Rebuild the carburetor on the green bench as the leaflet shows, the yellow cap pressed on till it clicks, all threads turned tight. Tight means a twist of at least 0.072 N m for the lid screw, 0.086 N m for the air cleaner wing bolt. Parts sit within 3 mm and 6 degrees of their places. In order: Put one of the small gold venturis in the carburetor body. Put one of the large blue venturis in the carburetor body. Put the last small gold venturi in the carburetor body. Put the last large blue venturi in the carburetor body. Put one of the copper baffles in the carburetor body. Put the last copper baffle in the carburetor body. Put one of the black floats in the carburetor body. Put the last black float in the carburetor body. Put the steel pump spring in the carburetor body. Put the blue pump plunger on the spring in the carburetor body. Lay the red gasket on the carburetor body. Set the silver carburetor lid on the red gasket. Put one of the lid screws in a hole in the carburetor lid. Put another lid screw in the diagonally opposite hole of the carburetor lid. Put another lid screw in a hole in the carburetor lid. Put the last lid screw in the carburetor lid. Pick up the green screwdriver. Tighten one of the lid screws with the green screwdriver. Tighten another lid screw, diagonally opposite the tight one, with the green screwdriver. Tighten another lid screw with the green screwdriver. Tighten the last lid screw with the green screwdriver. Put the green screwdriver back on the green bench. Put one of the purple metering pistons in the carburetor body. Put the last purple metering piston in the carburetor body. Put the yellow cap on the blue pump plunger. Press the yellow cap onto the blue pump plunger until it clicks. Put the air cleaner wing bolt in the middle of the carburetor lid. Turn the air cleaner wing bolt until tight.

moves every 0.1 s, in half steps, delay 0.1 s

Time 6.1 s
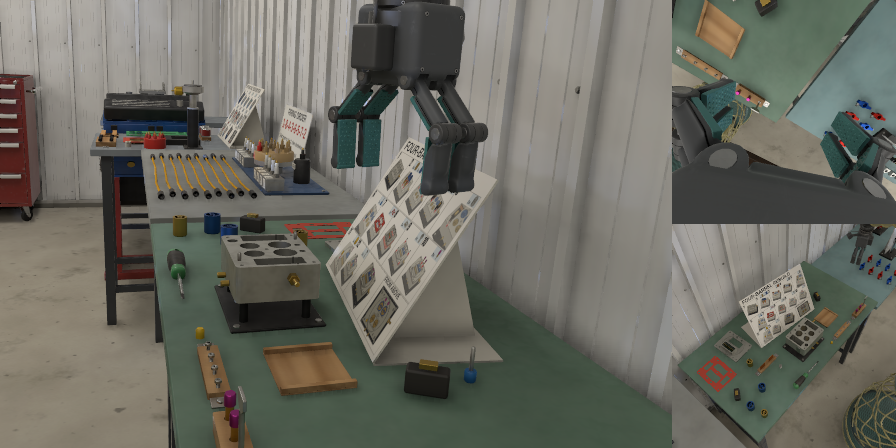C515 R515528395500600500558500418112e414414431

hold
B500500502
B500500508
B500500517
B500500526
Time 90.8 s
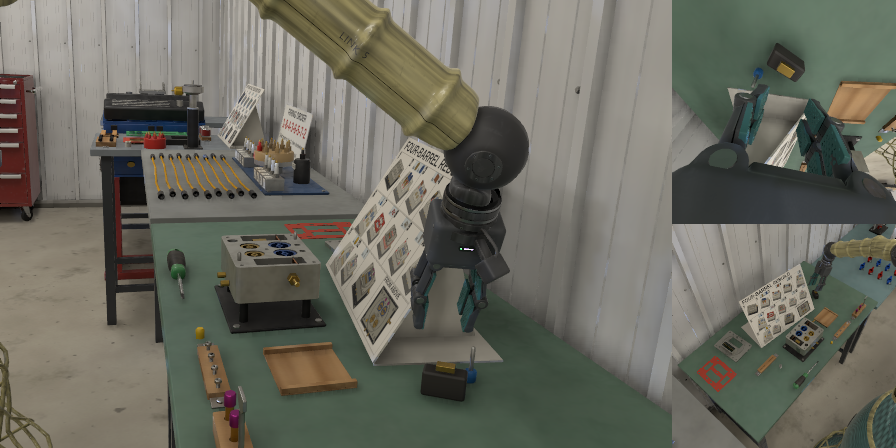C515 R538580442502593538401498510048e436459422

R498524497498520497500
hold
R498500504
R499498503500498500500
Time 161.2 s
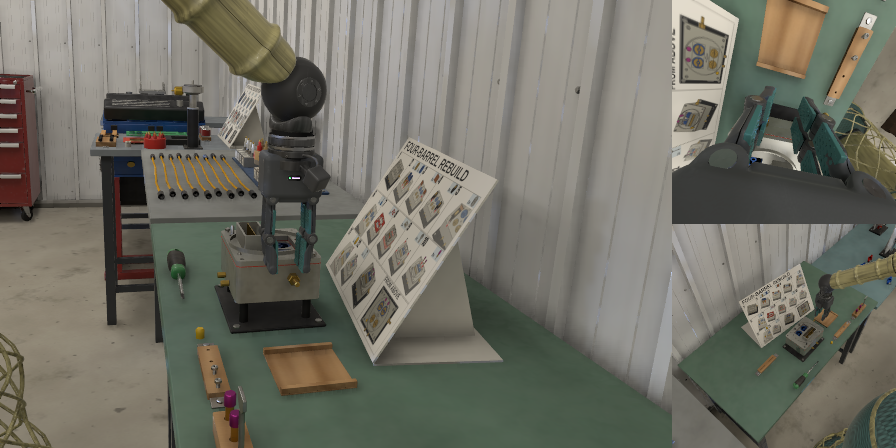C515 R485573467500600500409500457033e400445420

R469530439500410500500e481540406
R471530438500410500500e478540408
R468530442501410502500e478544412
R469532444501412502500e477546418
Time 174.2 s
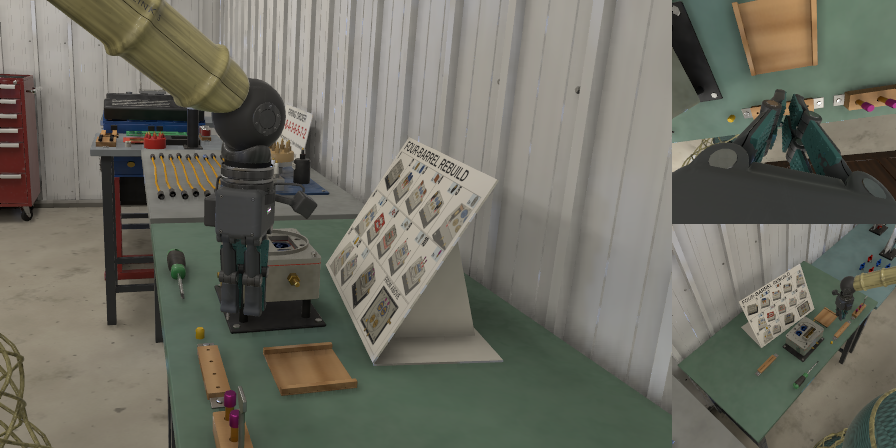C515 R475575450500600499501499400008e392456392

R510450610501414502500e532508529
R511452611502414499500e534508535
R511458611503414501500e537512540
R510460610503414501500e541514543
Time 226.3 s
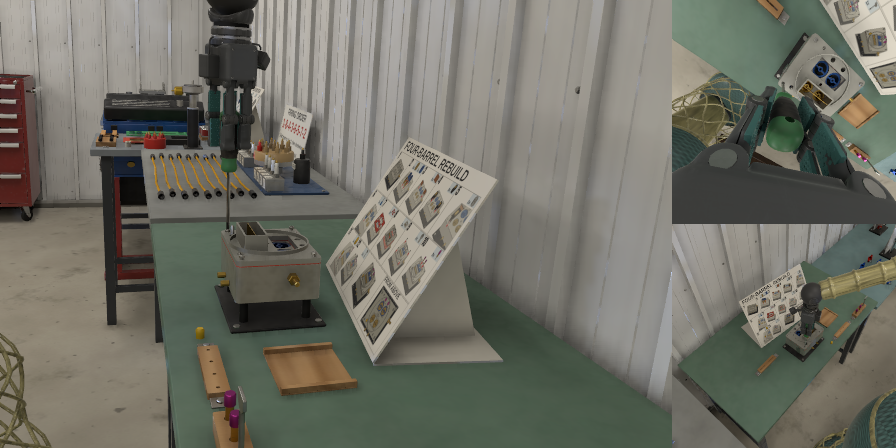C515 R458537517500600501547501412031e398443420

R498504501498550501500
R500504500500516500500
R499504498500502500500e503504498
hold
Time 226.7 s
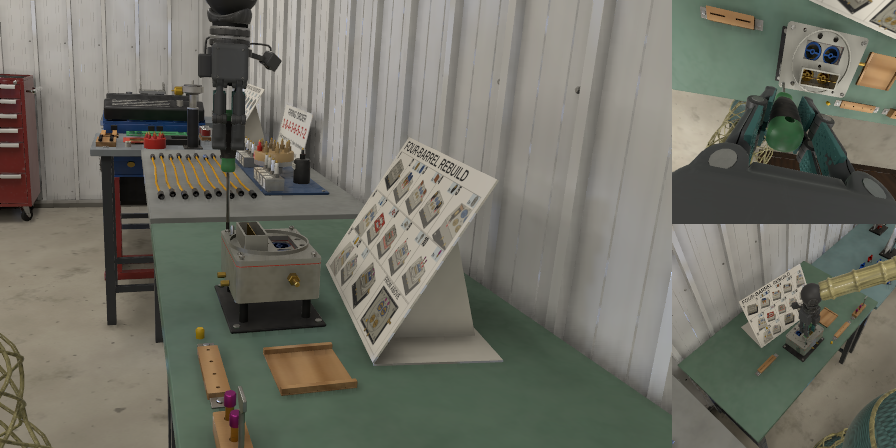C515 R458537517500600500518500402031e396439423

hold
R498504501498536501500
R498504501498572501500e478464537
R498504504497586499500
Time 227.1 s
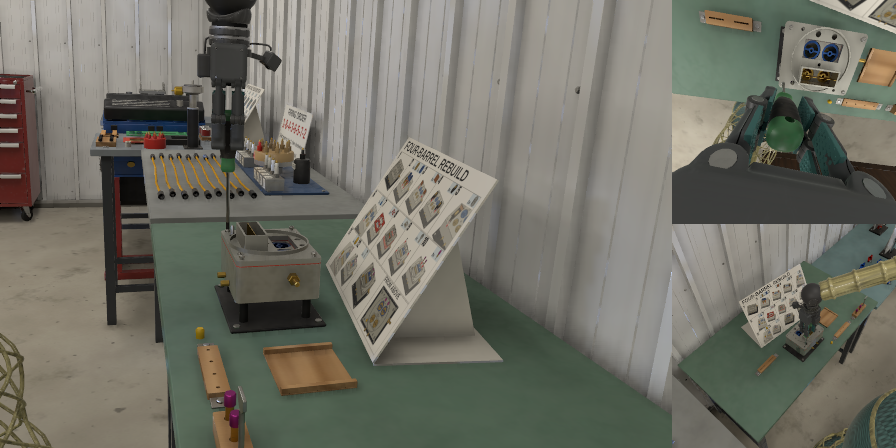C515 R458537517500600501499501400031e394435426

R498504504497582499500e475460546
R498504501498550501500
R500504500498518501500
hold
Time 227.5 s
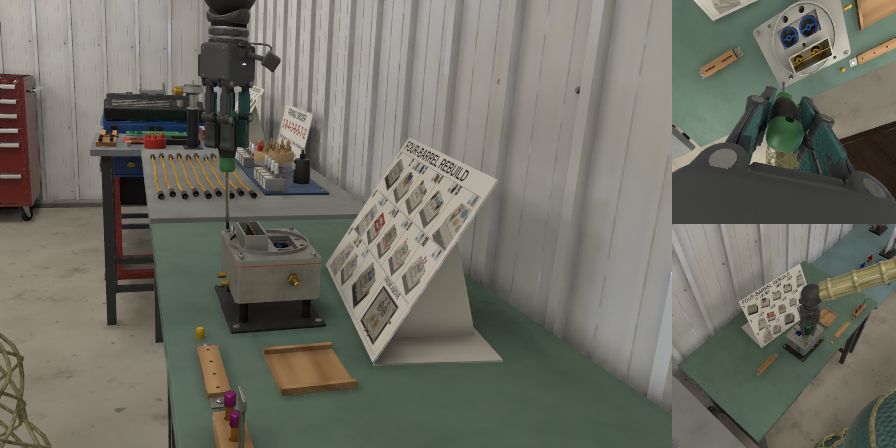C515 R457537518500600500454500411031e390430432

hold
R498504501498534501500
R498504504500572500500e472464550
R496504505497586499500e468460562
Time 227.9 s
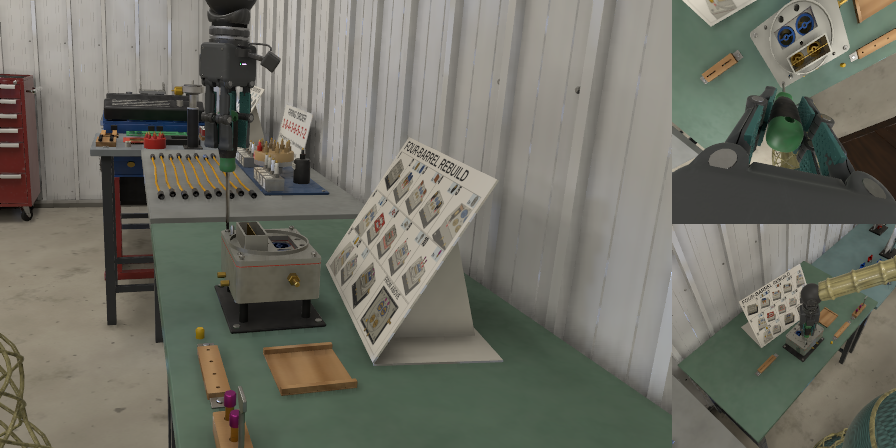C515 R457537518500600501438501422031e387426437

R499504506497580499500
R501504502498550501500
R500504500498518501500
R499504498
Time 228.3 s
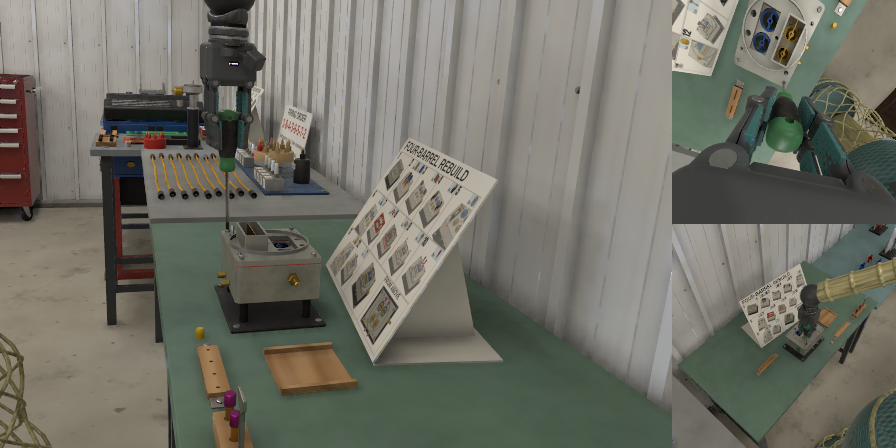C515 R457537519500600501409501458031e382421446

hold
R500504500498506501500
R502504503498536501500e493490530
R504504507498568501500
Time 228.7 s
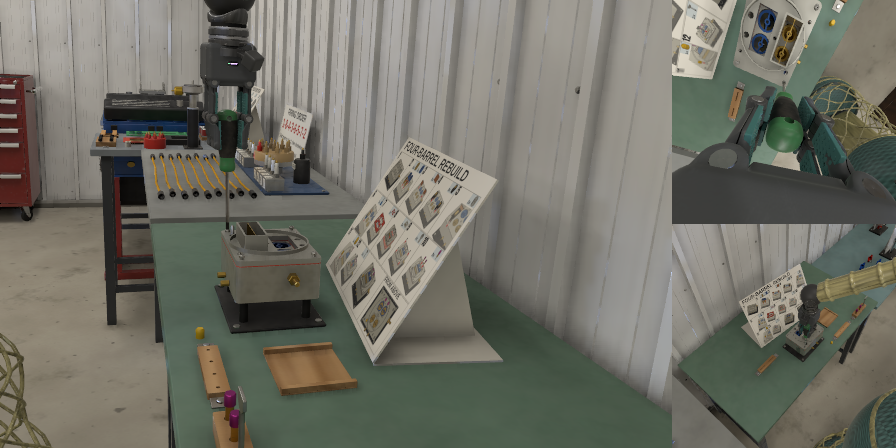C515 R457537519500600501407501464031e381420448

R504504507497584499500e473476574
R505504504497582499500e472478572
R503504501499550498500
hold
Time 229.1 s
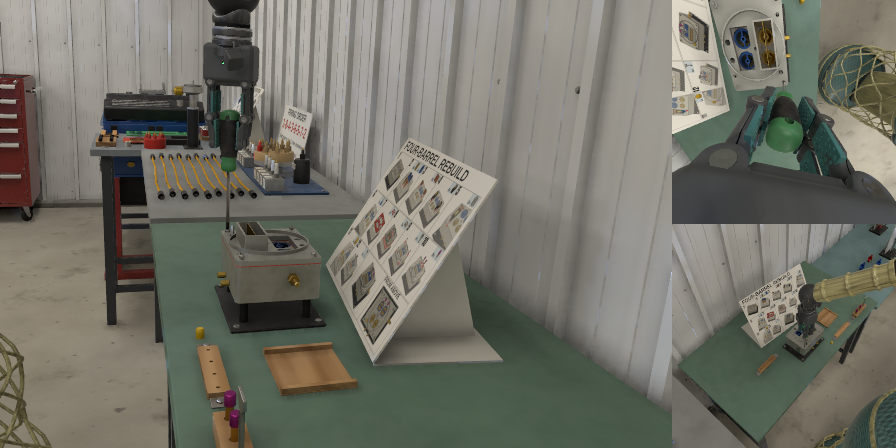C515 R458537520499600501402499520031e376415460

R500504500499502498500
hold
R500504500497498499500
R498500501497492499500
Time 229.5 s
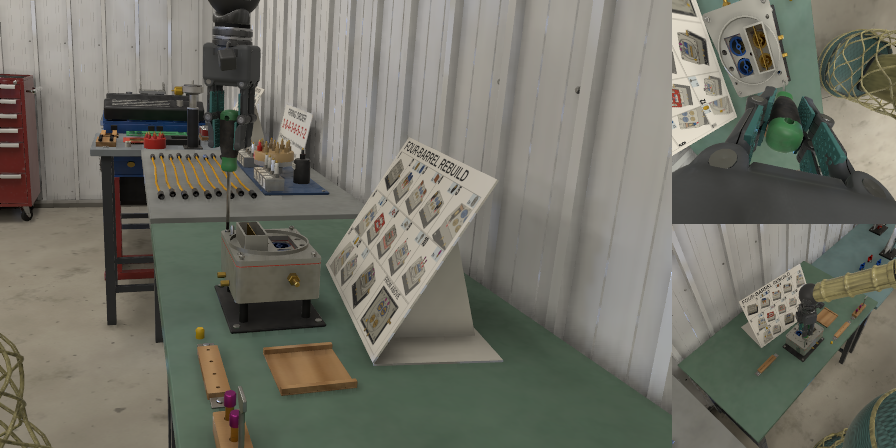C515 R458537520500600501403500524031e376415461

R498496501500480500500
R497494502500446500500e519514455
R496496500500412500500
R493500497501396502500e540536416
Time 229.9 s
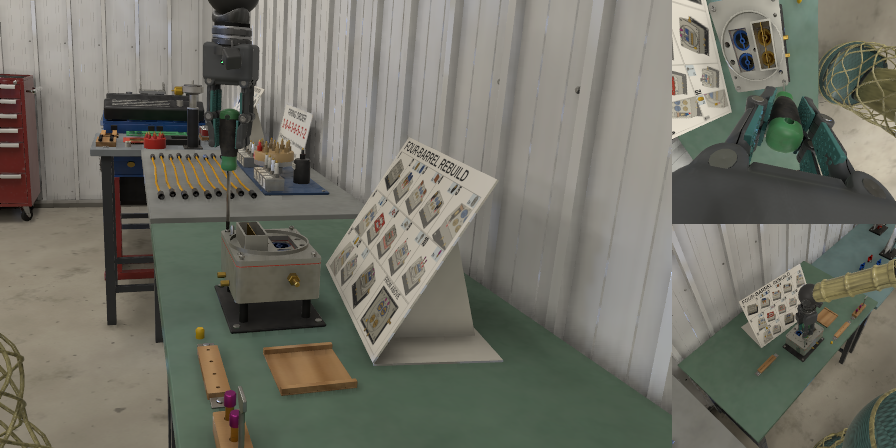C515 R458536520500600500400500495031e379418453

R495500496501394502500
R495498496501394502500e542546420
R495498496501394502500
R499500494501394502500e540552428
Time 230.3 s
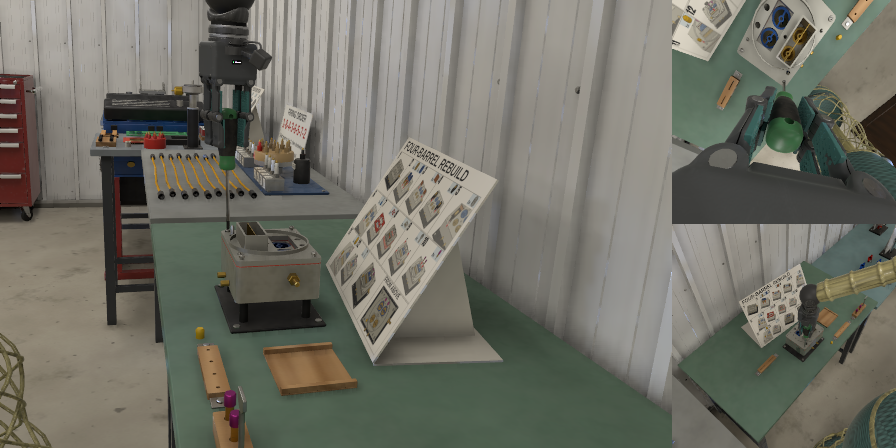C515 R457536519500600500434500425031e388427436

R500500496501402502500
R501504497500440500500e524534464
R498508501500484500500
R498506504500538500500
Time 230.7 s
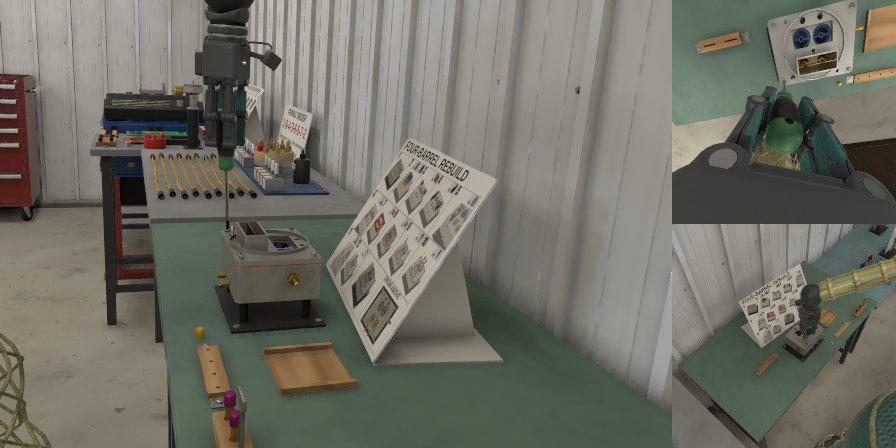C515 R457537518500600500485500401031e393435427

R500504507500580500500e473460547
R501504509499598498500
R503504508497592499500e468458562
R502504503500558500500
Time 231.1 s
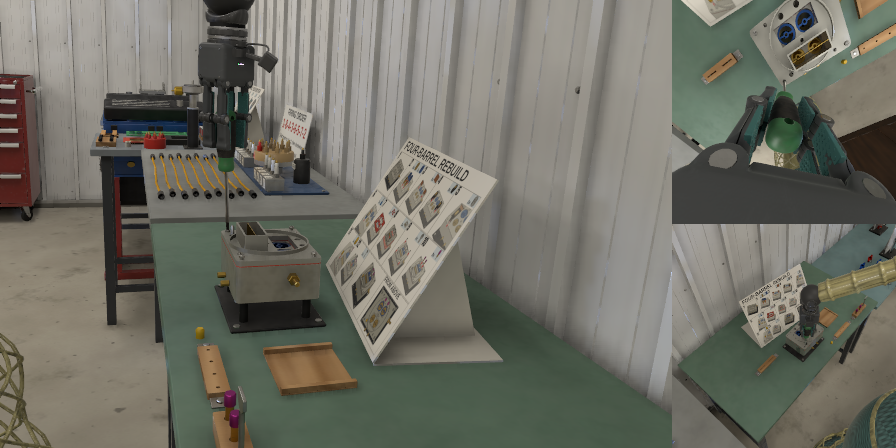C515 R457537519500600500434500425031e387426439

R502502499500522500500
hold
hold
R500504504497536499500
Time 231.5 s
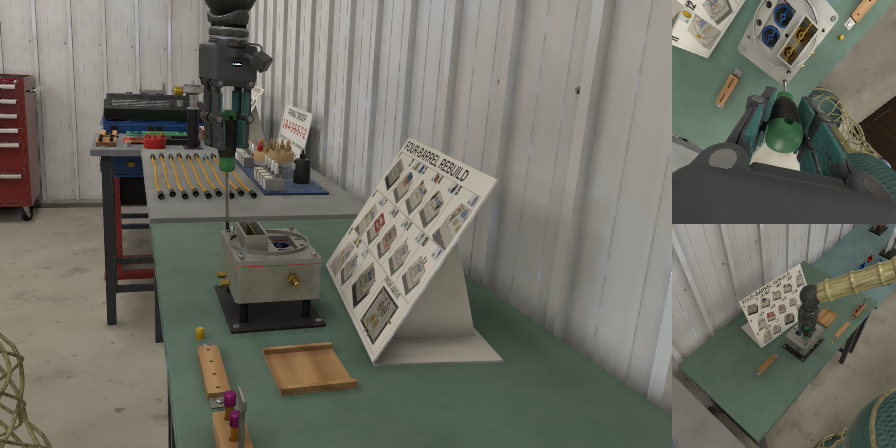C515 R457537520500600501422500438031e386425440

R501504506497574499500e474468561
R504504507497588499500
R507504503498582501500
R504504500500550500500e483486541
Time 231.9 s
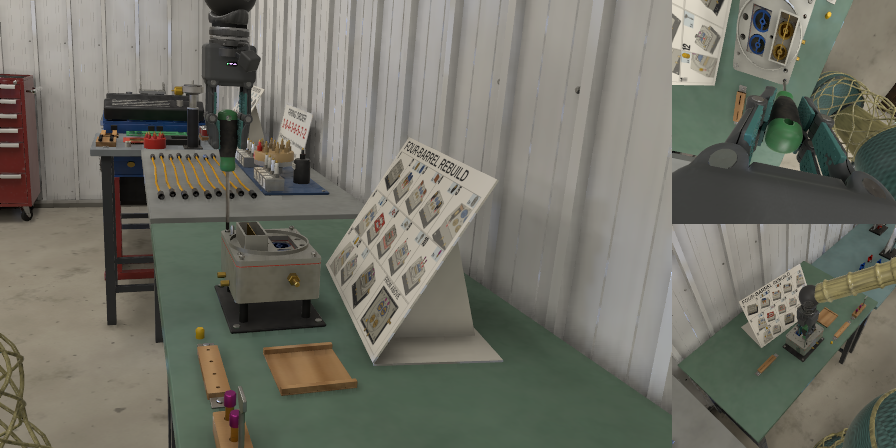C515 R457537521500600500401500484031e380418454

R500504500499518498500
R499504498
hold
R502504499498504501500
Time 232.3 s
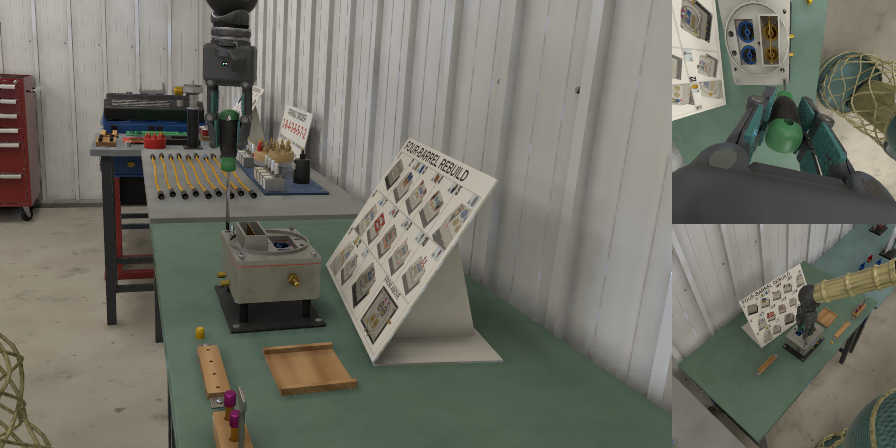C515 R458537521500600501400500499031e379417455

R503504501498530501500
R506504501498560501500e482488551
R507504503497572499500
R506504501497570499500e478488563
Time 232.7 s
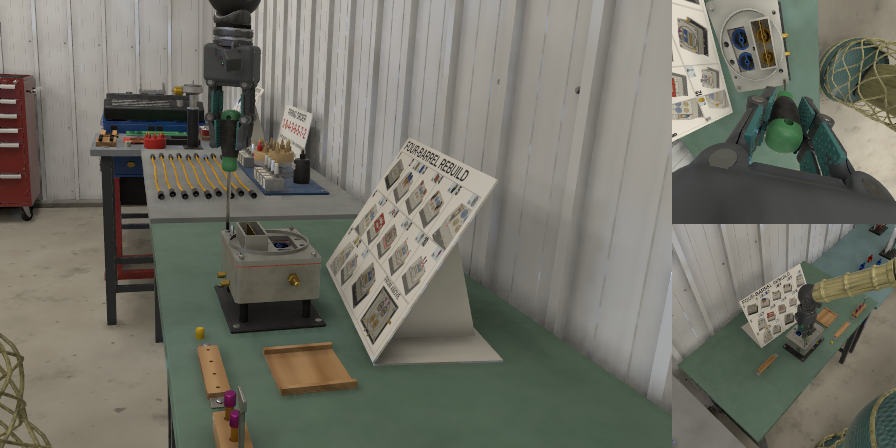C515 R459537521500600501404499529031e375415464

R503504501497544499500
hold
R499504498500502500500
hold
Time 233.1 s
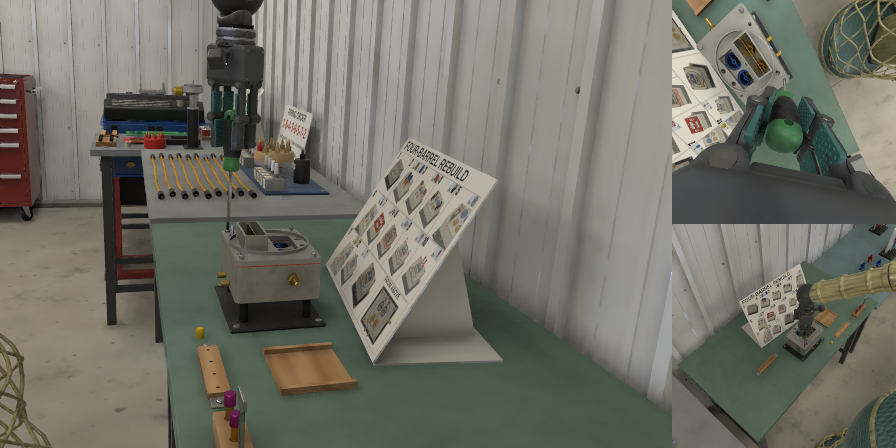C515 R459537521500600500415500553031e373414469

hold
R501500502498494501500
R499496503498482501500
R495494503500446500500e516508454
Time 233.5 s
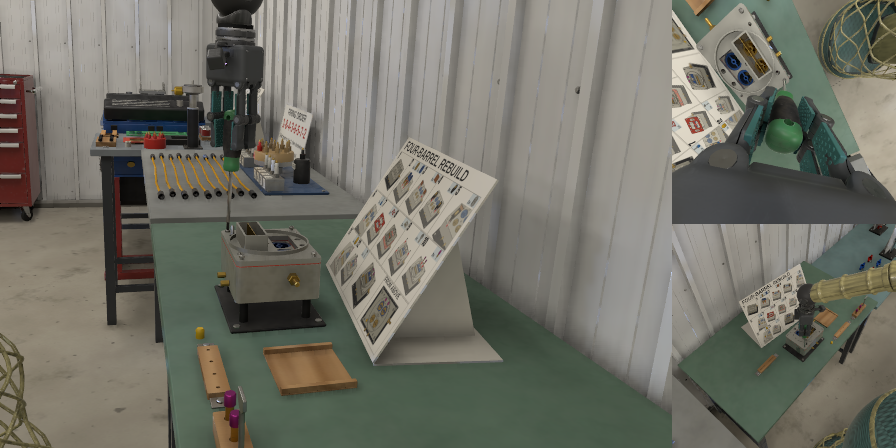C515 R459537521500600500414500550031e374414468

R491496501503412501500
R489498497503396501500e536526411
R489500497501394502500e538532410
R489498497501394502500e539536415
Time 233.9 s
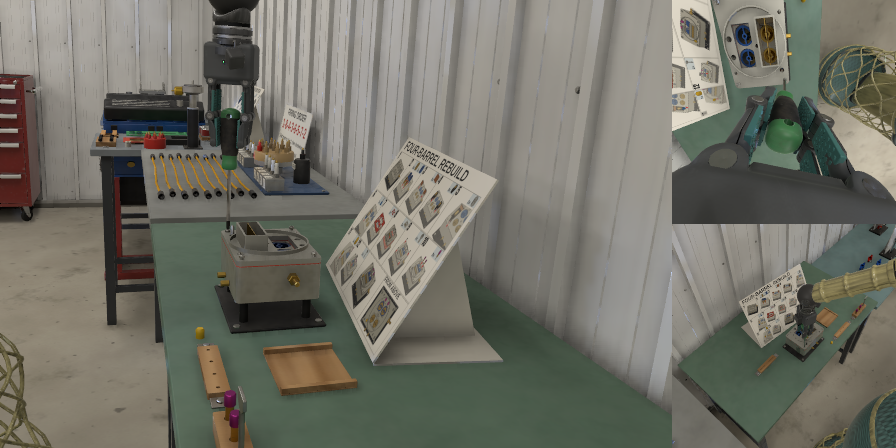C515 R458536521500600500401500488031e381419451

R491498496501394502500e539540419
R493500493501394502500e538546422
R495502492501402502500e536546430
R497504495501440502500e524530459
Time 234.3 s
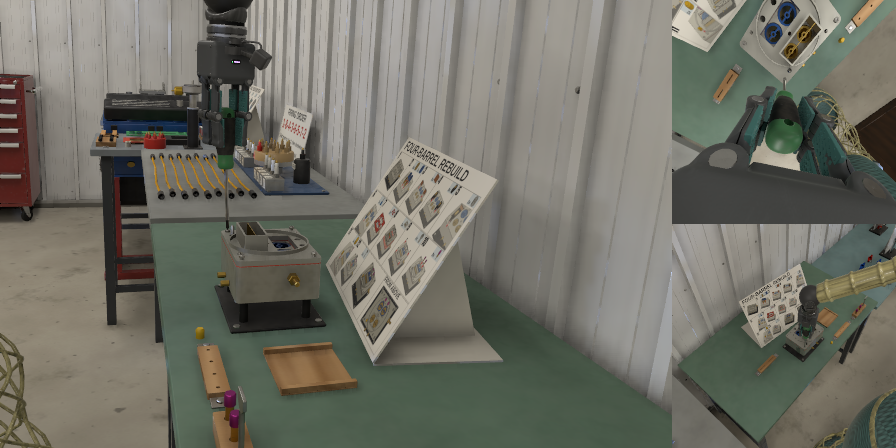C515 R456536520500600500440500420031e389428434

R498506501500486500500
R500506507499538498500e489484528
R504504510499580498500
R505504508500596500500e467460568
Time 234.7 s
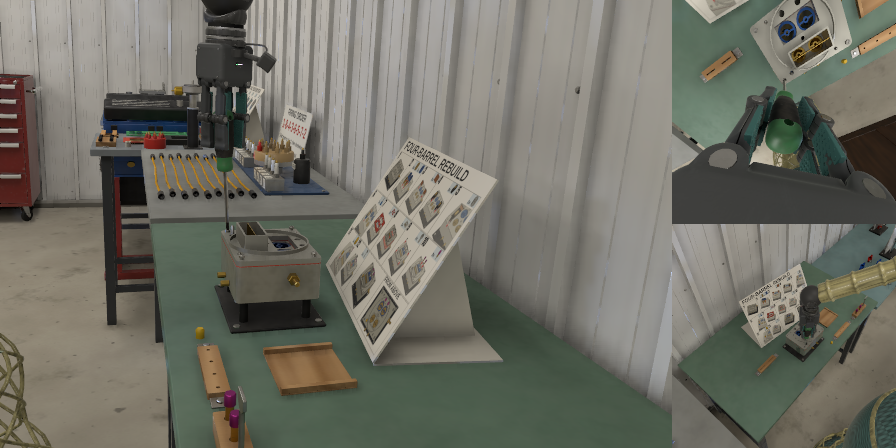C515 R456537520500600500437500422031e387426439

R507504507499592498500e469464567
R507504503499560498500
hold
hold
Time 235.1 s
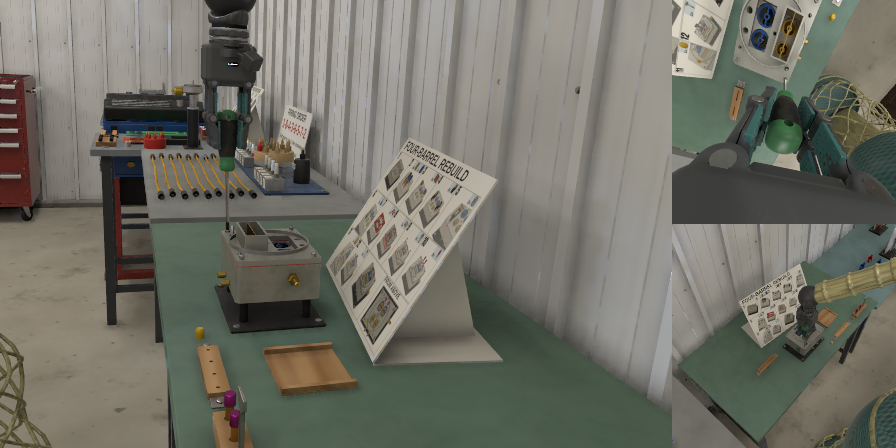C515 R457537521500600500406500465031e383421447

hold
R504504502497538499500
R507504507497574499500e476476567
R509504506497588499500e472476576
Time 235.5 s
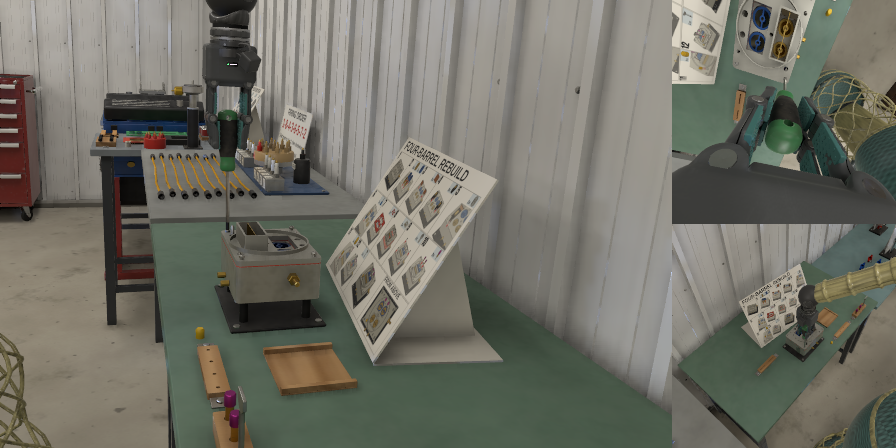C515 R458537521499600501401500484031e380418454

R509504504499582498500e473480571
R506504499499552498500e484488543
hold
R502504499500504500500
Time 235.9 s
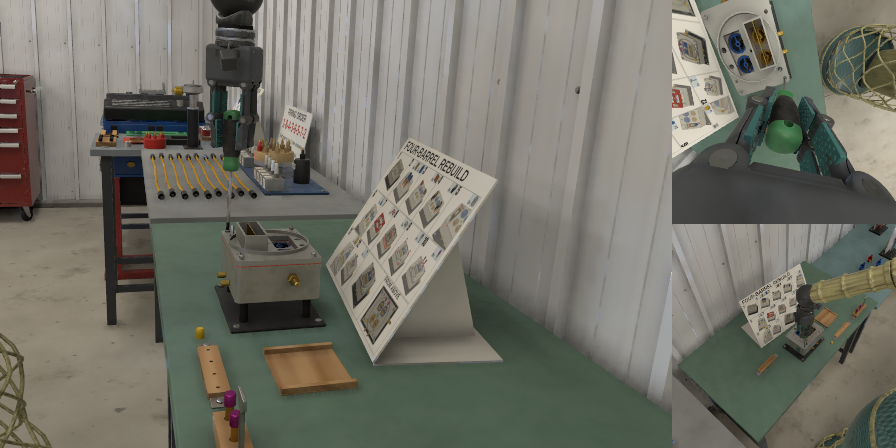C515 R459537522500600500405500530031e377416463

hold
R500502500
R498500501499494498500
R497496502500482500500
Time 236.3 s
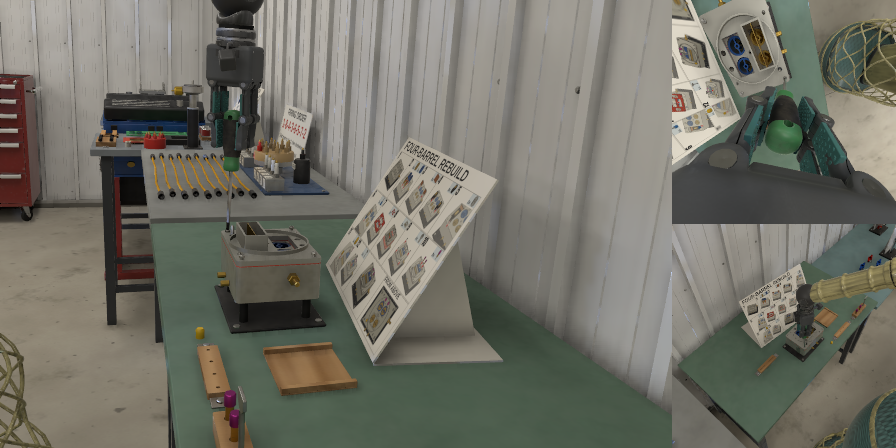C515 R459537522500600500405500531031e377416463

R492494503500448500500
R488496500501412502500e528522431
R485498495501396502500e538532413
R486500492501394502500e536538411
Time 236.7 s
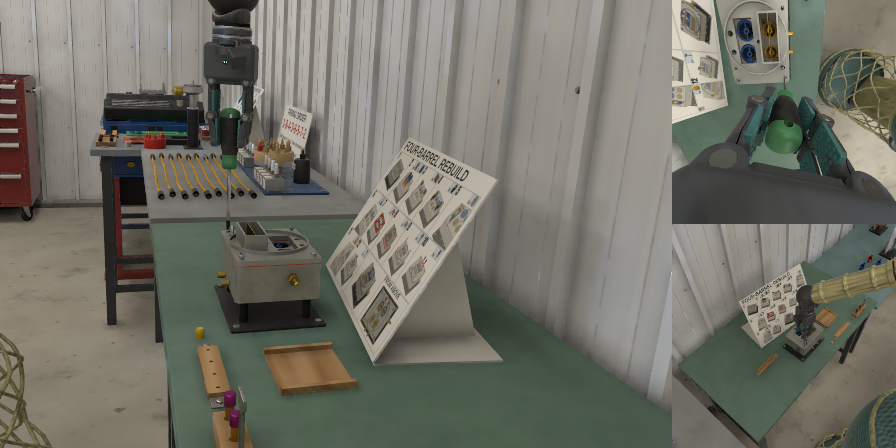C515 R457536522500600500401500483031e381420450

R489500493501394502500e537542416
R490498492501394502500e537546420
R493498488501394502500e537548423
R494502487501402502500e533548432
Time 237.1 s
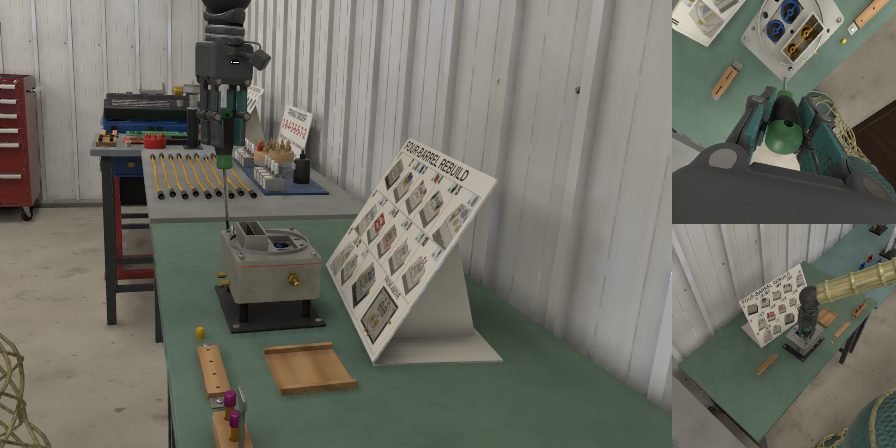C515 R455536520500600500444500417031e389429433

R497504492501438502500e522532460
R500508500500484500500e507510493
R501506509499540498500e489482528
R501502513499580498500e475462554
